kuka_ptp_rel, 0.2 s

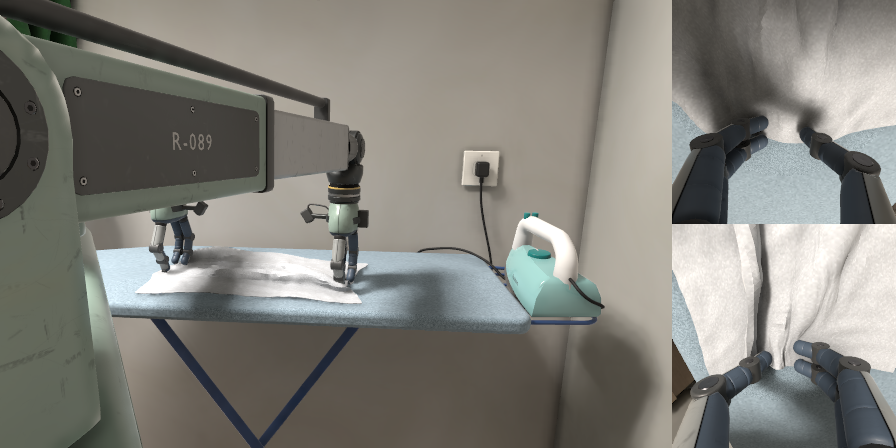R joints -42 87 272 0 -87 -4, 560 296 896, 0 0 -100, 69 72 0, 23, tips 0 -22 145, 12 18 146, -12 18 146. L joints 57 85 40 0 -85 -11, 299 556 896, 0 0 -100, -69 -72 0, 34, tips 0 26 146, 12 -25 147, -12 -25 146. Torso joints 669. Camera 134 -395 1182, 50 84 -22, 86 -51 1

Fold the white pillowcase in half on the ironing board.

R: GRIP(0.0)
R: SET_thumb({thumb_x 0.0, thumb_y 19.3, thumb_z -8.1})
R: SET_index({index_x 0.0, index_y -15.1, index_z -5.1})
R: SET_middle({middle_x 0.0, middle_y -15.1, middle_z -5.1})
L: PTP_REL {A1 0.00, A2 -0.13, A3 0.0, A4 0.00, A5 0.13, A6 0.00}
L: GRIP(25.3)
